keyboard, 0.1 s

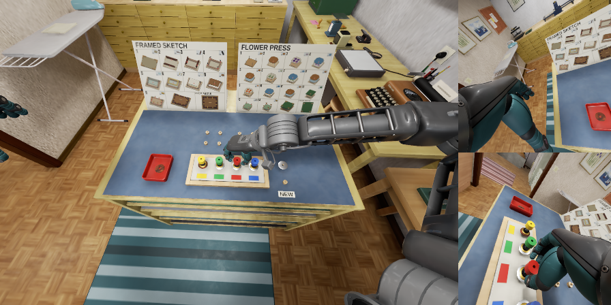R 29 488 274, 0 100 0, -90 0 43, 33, tips 15 23 124, 23 71 125, 6 71 125, -10 40 66. L -412 219 185, 0 100 0, 41 0 -91, 96, tips 15 12 123, 21 -106 124, 4 -106 125, -13 -107 122. Base. Head -24 58. Camera 1432, 0 85 53, 100 0 0

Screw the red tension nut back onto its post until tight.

R> x5 thumb 0 2 0 index 0 -2 0 middle 0 -2 0
